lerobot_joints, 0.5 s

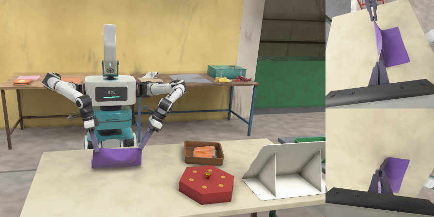R joints 118 21 -125 71 -50 67 127, 576 -108 935, 7 21 -98, -100 1 -7, 8. L joints 108 35 -112 72 132 -65 -65, 579 126 934, 6 -49 -87, -100 1 -8, 2. Torso joints 286. Base. Camera 2008 -117 1606, -93 23 -30, 23 97 4
{"right_j1.pos": 117.9, "right_j2.pos": 20.6, "right_j3.pos": -124.7, "right_j4.pos": 71.2, "right_j5.pos": -49.9, "right_j6.pos": 67.4, "right_j7.pos": 126.8, "right_grip.pos": 7, "left_j1.pos": 108.2, "left_j2.pos": 34.8, "left_j3.pos": -112.4, "left_j4.pos": 72.3, "left_j5.pos": 132.4, "left_j6.pos": -65.4, "left_j7.pos": -64.9, "left_grip.pos": 1, "t1.pos": 285.6, "forward.pos": 0.0, "left.pos": 0.0, "turn_left.pos": 0.0}

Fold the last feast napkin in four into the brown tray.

{"right_j1.pos": 119.7, "right_j2.pos": 23.0, "right_j3.pos": -125.6, "right_j4.pos": 77.3, "right_j5.pos": -51.2, "right_j6.pos": 64.5, "right_j7.pos": 129.4, "right_grip.pos": 4, "left_j1.pos": 109.0, "left_j2.pos": 37.6, "left_j3.pos": -112.7, "left_j4.pos": 78.3, "left_j5.pos": 130.6, "left_j6.pos": -62.7, "left_j7.pos": -62.5, "left_grip.pos": 1, "t1.pos": 285.6, "forward.pos": 0.0, "left.pos": 0.0, "turn_left.pos": 0.0}
